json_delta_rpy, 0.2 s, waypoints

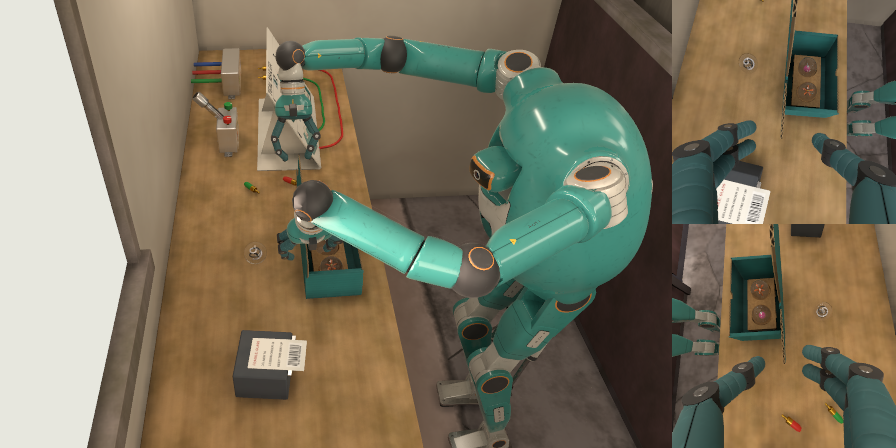R 589 -170 229, -1 42 -91, 100 1 -1, 40, tips 0 -29 146, 12 28 146, -12 28 146. L 582 171 227, 1 -43 -90, -100 -4 1, 61, tips 0 39 145, 12 -38 146, -12 -39 146. Base. Camera 642 1109 1129, -9 -74 -66, -99 10 2

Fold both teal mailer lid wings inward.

{"right": {"position": {"x": 1.3, "y": 0.4, "z": 0.5}, "rotation": {"roll": -0.4, "pitch": -0.3, "yaw": 0.5}, "thumb": {"thumb_x": 0.0, "thumb_y": 0.5, "thumb_z": -0.8}, "index": {"index_x": 0.0, "index_y": -0.1, "index_z": 0.4}, "middle": {"middle_x": 0.0, "middle_y": 0.7, "middle_z": 0.1}}, "left": {"position": {"x": 4.6, "y": 1.1, "z": 0.1}, "rotation": {"roll": 0.3, "pitch": -0.4, "yaw": -1.8}, "thumb": {"thumb_x": 0.0, "thumb_y": 0.1, "thumb_z": 0.0}, "index": {"index_x": 0.0, "index_y": 0.5, "index_z": 0.0}, "middle": {"middle_x": 0.0, "middle_y": -0.4, "middle_z": -0.3}}, "base": {"forward": 0.1, "left": -0.1, "turn_left": 0.0}}
